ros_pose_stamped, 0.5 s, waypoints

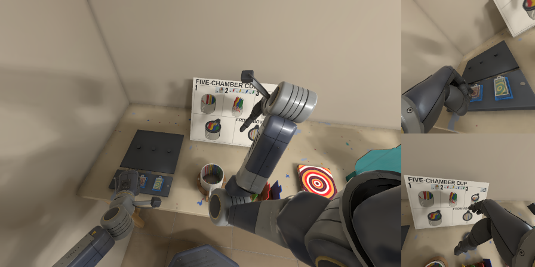R 456 -281 1096, 27 25 -93, 64 -77 -2, 96, tips 15 -12 123, 21 106 124, 4 106 125, -13 107 122, -28 104 102. L 457 149 843, 39 -1 -92, -92 3 -39, 0, tips 21 -44 80, 17 -46 124, 6 -44 74, -10 -40 66, -23 -38 60. Base. Camera 106 -19 1516, 61 -16 -78, -25 -97 0
right_pose: {position: {x: 0.4562, y: -0.2814, z: 1.0963}, orientation: {x: -0.925, y: -0.329, z: -0.174, w: 0.075}}
right_gripper: {position: 0.0960}
right_thumb: {thumb_x: 0.0149, thumb_y: -0.0120, thumb_z: 0.1231}
right_index: {index_x: 0.0211, index_y: 0.1056, index_z: 0.1242}
right_middle: {middle_x: 0.0039, middle_y: 0.1063, middle_z: 0.1253}
right_ring: {ring_x: -0.0126, ring_y: 0.1067, ring_z: 0.1216}
right_little: {little_x: -0.0282, little_y: 0.1044, little_z: 0.1022}
left_pose: {position: {x: 0.4571, y: 0.1490, z: 0.8430}, orientation: {x: -0.681, y: 0.705, z: -0.140, w: 0.139}}
left_gripper: {position: 0.0000}
left_thumb: {thumb_x: 0.0214, thumb_y: -0.0437, thumb_z: 0.0804}
left_index: {index_x: 0.0175, index_y: -0.0463, index_z: 0.1239}
left_middle: {middle_x: 0.0060, middle_y: -0.0438, middle_z: 0.0743}
left_ring: {ring_x: -0.0097, ring_y: -0.0404, ring_z: 0.0660}
left_little: {little_x: -0.0226, little_y: -0.0383, little_z: 0.0596}
base: {forward: 0.0000, left: 0.0000, turn_left: 0.000}

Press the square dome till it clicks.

right_pose: {position: {x: 0.4559, y: -0.2813, z: 1.0963}, orientation: {x: -0.925, y: -0.330, z: -0.174, w: 0.075}}
left_pose: {position: {x: 0.4619, y: 0.1594, z: 0.8567}, orientation: {x: -0.692, y: 0.695, z: -0.137, w: 0.140}}
left_thumb: {thumb_x: 0.0214, thumb_y: -0.0441, thumb_z: 0.0805}
left_index: {index_x: 0.0164, index_y: -0.0505, index_z: 0.1250}
left_middle: {middle_x: 0.0060, middle_y: -0.0438, middle_z: 0.0742}
left_ring: {ring_x: -0.0097, ring_y: -0.0404, ring_z: 0.0659}
left_little: {little_x: -0.0226, little_y: -0.0383, little_z: 0.0595}
base: {forward: -0.0002, left: 0.0001, turn_left: 0.001}
